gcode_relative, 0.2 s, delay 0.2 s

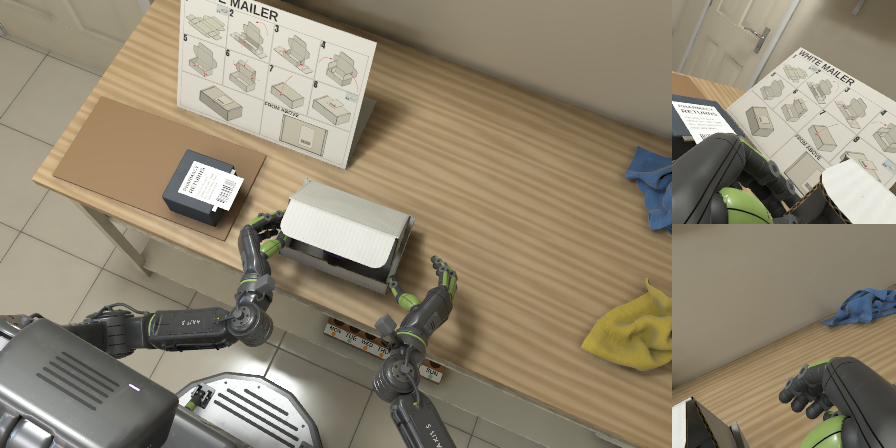R 505 -224 932, 63 58 -51, 74 -65 17, 68, tips 15 5 125, 21 89 125, 4 88 125, -13 89 121, -26 87 110. L 482 45 922, 92 -21 -33, -26 -96 -13, 0, tips 16 -38 125, 22 -54 126, 5 -52 124, -12 -49 121, -28 -50 110. Base. Camera 126 -263 2058, 32 18 -93, 48 -88 0

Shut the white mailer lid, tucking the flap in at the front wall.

T1 G91 G1 X2.0 Y-1.8 Z24.7 A-5.6 B2.0 C4.3 S68.7
T2 G91 G1 X0.1 Y0.3 Z0.1
